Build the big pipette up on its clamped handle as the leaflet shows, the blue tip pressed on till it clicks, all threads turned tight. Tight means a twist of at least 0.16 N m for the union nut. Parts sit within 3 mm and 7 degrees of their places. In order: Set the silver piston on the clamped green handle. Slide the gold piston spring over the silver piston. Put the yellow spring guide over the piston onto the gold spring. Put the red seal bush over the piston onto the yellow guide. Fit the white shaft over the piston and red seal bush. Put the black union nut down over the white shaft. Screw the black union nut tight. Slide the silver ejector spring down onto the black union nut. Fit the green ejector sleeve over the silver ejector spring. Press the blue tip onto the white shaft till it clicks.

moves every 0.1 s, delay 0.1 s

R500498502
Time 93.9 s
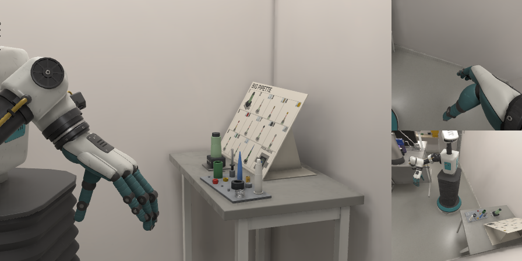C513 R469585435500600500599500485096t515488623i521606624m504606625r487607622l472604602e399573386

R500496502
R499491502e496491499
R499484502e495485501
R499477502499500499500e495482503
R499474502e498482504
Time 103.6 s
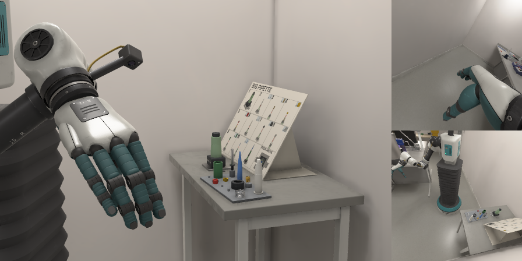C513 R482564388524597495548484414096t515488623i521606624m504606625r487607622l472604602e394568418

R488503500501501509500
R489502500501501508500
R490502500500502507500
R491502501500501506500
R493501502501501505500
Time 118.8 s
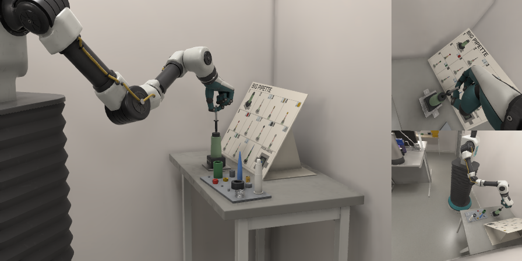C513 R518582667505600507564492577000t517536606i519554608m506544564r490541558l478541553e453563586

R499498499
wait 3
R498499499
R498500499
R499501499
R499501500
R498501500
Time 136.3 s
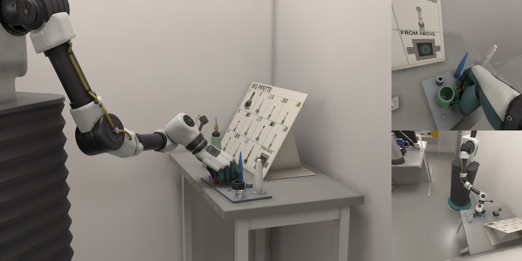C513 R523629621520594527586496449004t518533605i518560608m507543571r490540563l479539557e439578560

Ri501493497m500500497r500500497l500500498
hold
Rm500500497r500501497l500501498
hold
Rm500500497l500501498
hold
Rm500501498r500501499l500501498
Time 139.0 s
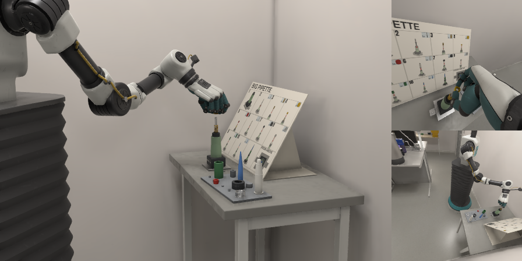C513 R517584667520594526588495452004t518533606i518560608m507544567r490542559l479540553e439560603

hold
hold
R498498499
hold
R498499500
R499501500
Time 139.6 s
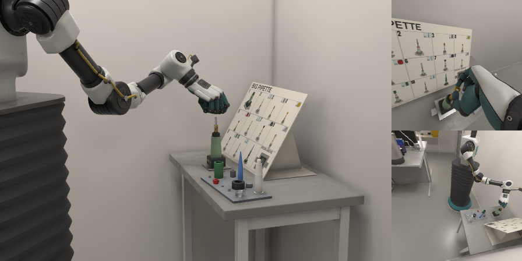C513 R517584667520594527588495452004t518533606i518560608m507544567r490542559l479540553e439560603

R499502499
R499502499
R498502500
R498502500
R498502500
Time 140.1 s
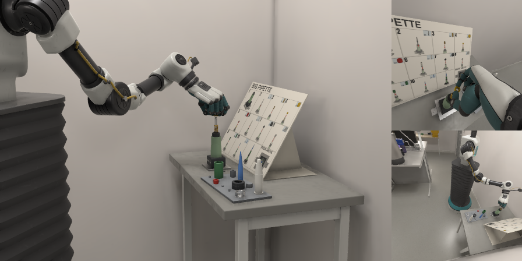C513 R517586667520594527588495452004t518533606i518560608m507544567r490542559l479540553e439561603

R499502499
R499501499
R499500499
hold
hold
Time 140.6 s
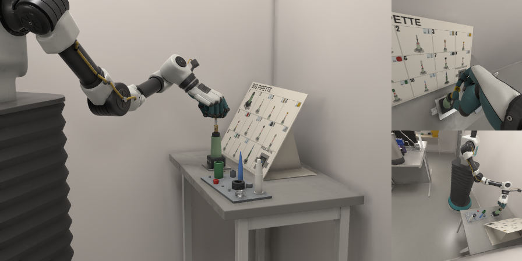C513 R517588667520594527588495452004t518533606i518560608m507544567r490542559l479540553e438561602

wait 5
R498502499
R498506499
R498509499
R499510500
R499508500
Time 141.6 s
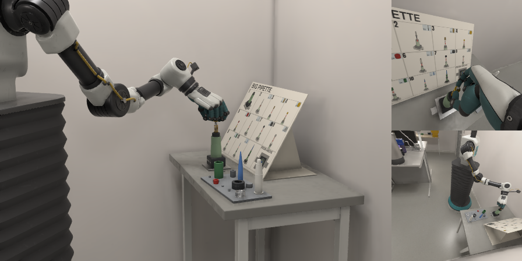C513 R517592667520594527588495452004t518533606i518560608m507544567r490542559l479540553e438562602

R499505500
hold
R498499499
hold
hold
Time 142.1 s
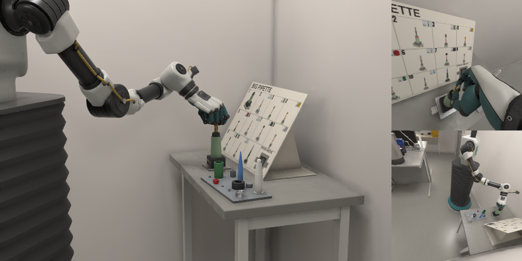C513 R517594667520594527588495452004t518533606i518560608m507544567r490542559l479540553e438562602

Ri501498499
Ri500499500
Rt500499500i500501500
Rt500496500i499503500
Rt500494500i500505499
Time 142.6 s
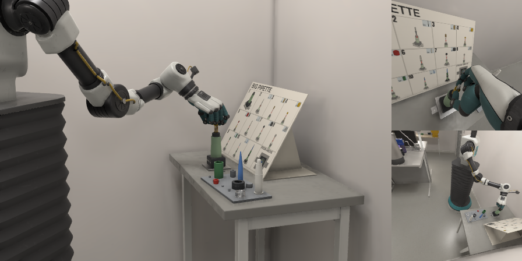C513 R517594667520594527588495452006t518532606i518561608m507544567r490542559l479540553e438562602

Rt499492502i499508499m500500503r500499503l500500502
Rt499496501i499506500m500500505r500499505l500500503
Ri499503500m500500506l500500503
R499497499r500499503
R499490496500499500500m500500503r500500502l500500502
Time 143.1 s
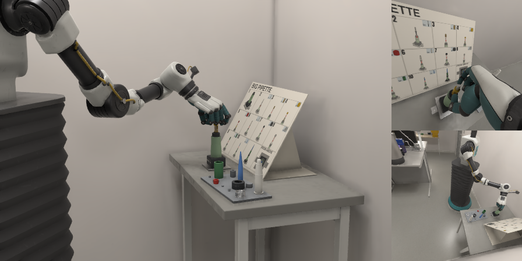C513 R517594667520594527588495452016t517525607i517569608m507544572r490541564l478540557e438562602

R499485491499499501500r500500502
R498493479497498502500r500500501
R498507466495496502500l500499501
R497519458494495503500
R497524457494495503500
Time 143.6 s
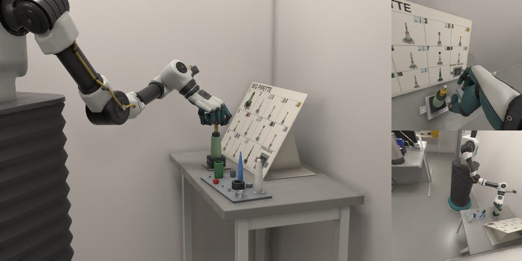C513 R517595654515596522590496458016t517525607i517569608m507544574r490540566l478540559e439568591

R497526457494495503500l501500501
R498527457494495503500l501500501
R498526457494495502500
R497526457494495502500
R497527457493495502500
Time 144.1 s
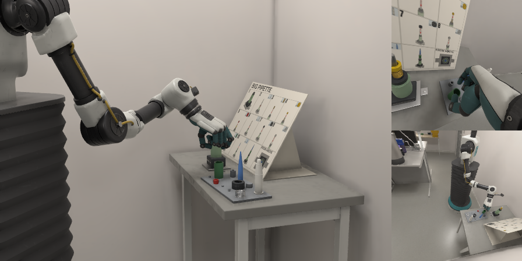C513 R516610630509599512594496467016t517525607i517569608m507544574r490540566l479539560e439576569

R497525460494495502500
R497521466495496502500
R498516474496497501500
R499508486
R499502495
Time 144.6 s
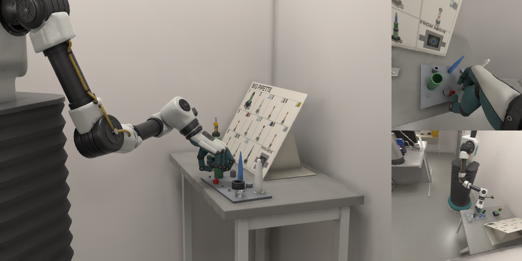C513 R515621615506600505596496473016t517525607i517569608m507544574r490540566l479539560e440578555

hold
hold
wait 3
R500499501
hold
hold
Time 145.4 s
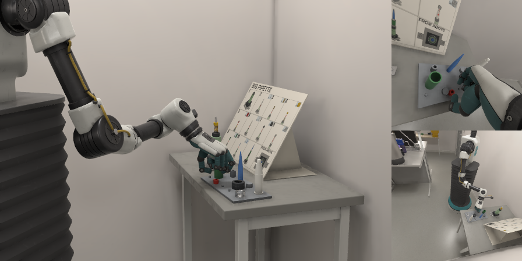C513 R515621614506600505596496473016t517525607i517569608m507544574r490540566l479539560e440578554

hold
R498505500499500500500
R498511499
R499513499
R499512499t500502500i500499500
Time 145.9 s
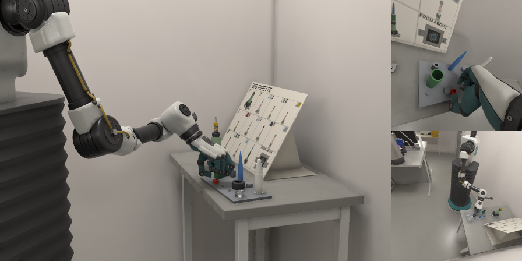C513 R515625614505600504596496473016t517525607i517569608m507544574r490540566l479539560e439578554

R499509500500500500500t500503499i500497499m500500499r500500499l500500499
R499505500t500503500i500497500m499500500r500499500l500499500
R499502500t500502499i500498499r500500499
Rt500499500i500500501m500500501r500500501
Rt500501499i500498499m501500500r500501500
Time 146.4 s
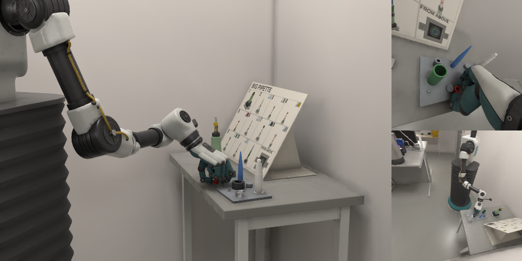C513 R515629614505600504596496473012t517528606i517566608m506544574r490540566l479539560e438578555

Rt500503500i500496500r500500501
Ri500495500
Rt500504501i500496501m499500500
Ri500496500l500501500
Ri500495500
Rt500498499i500499499
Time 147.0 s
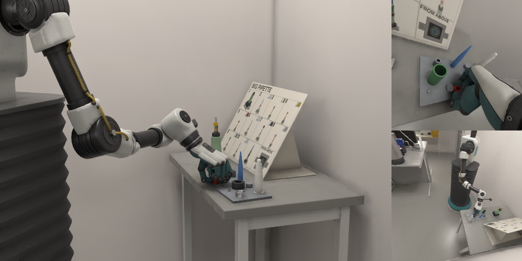C513 R515629614505600504596496473005t517532607i518561608m506544574r490540566l479539560e438578555

Rt501501498i501497498m500500499r500500499l500500499
Rt501504497i501496497m500500497r500500497l500500497
Rt501505498i501495498l501500497
Rt501505498i501494498m500500497r500500497
Rt500505498m500500497r500500497l501501498
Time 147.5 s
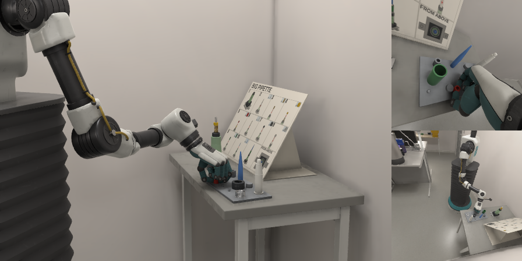C513 R515629614505600504596496473004t518533605i519559607m506543571r490540564l479539557e438578555

Rm500500497r500500497l501500498
Rm500500497r500500497l500500498
R499497501m500500497r500500497l500500498
R499489501
R499479502i501493497m501500497r500501497l500501498
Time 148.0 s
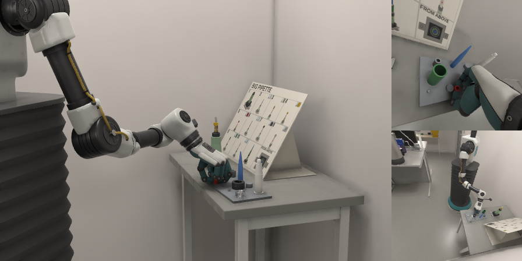C513 R515628614505600503596496473003t518533606i519559608m506544566r490540560l479540554e438578555

R500469508
R501463518
R501462529m500501498r499501499l500501499
R501464538
R501466542
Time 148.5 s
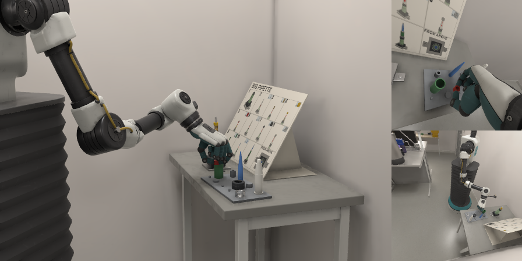C513 R516613621506600504596496473003t518533606i519559608m507544564r490541557l479541552e441577561

R501466542m500501500r500501499l500500499
R501466541
R501466541
R501466541
R501466541
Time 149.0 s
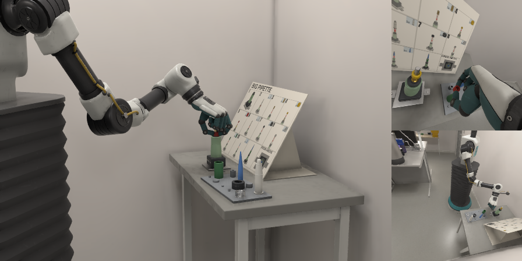C513 R516596643505600503596496473004t518533606i519559608m507545563r490542556l478541551e442569586

R501467541
R500471539
R500487530
R500503520
R499508509
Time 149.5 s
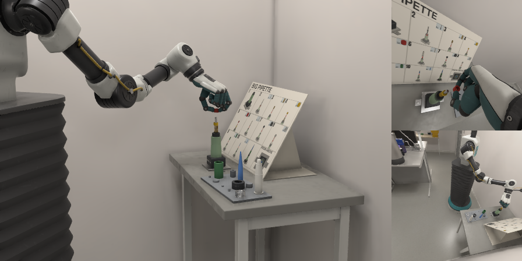C513 R517582664505600503596496473004t518533606i519559608m507545563r490542556l478541551e443555607

hold
hold
hold
hold
hold
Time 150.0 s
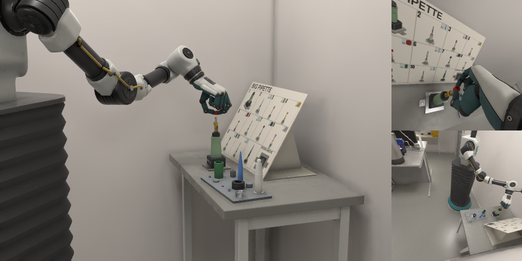C513 R517585666505600504596496473004t518533606i519559608m507545563r490542556l478541551e442554608

R498500499502500498500
R497502498504500497500
R497502498504500498500
hold
hold
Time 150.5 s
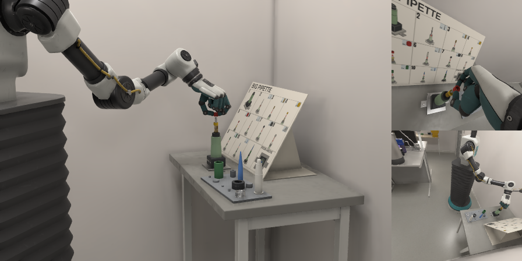C513 R517586666508599508596494473004t518533606i519559608m507545563r490542556l478541551e441557606

hold
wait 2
R498499499
R498501499
R499502499
R499501500
